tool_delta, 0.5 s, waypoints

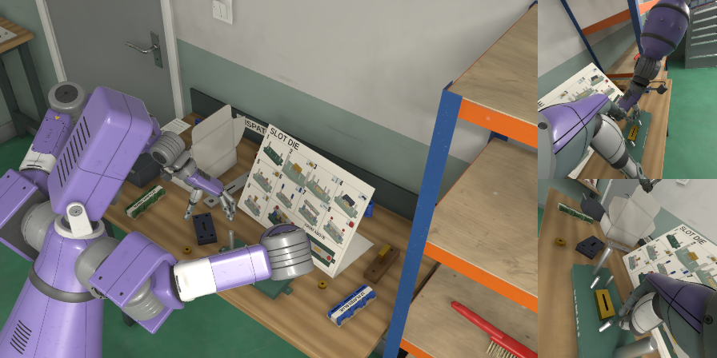R -6 1332 1126, 4 100 6, -10 -6 99, 1, tips 16 39 124, 24 54 125, 6 56 125, -10 41 64. L -168 1157 1134, -5 97 -23, -100 -6 -4, 96, tips 15 12 123, 21 -106 124, 4 -106 125, -13 -107 122. Base. Camera 1398, 0 67 74, 100 1 0

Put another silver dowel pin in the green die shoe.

R500500503500500500505t500497500i500503500m500503500r500500500 L500500500 B500500500
